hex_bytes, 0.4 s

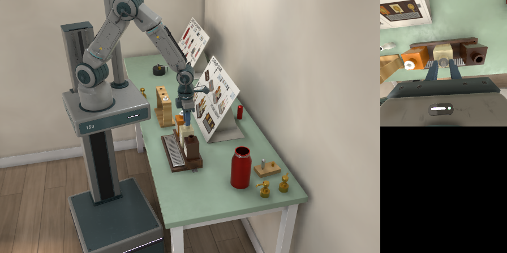R -23 909 1440, 1 100 1, 23 0 -97, 28. Base. Camera 1077, -1 55 84, 100 1 0

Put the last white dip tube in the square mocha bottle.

7995C063D800800800B2E800800800
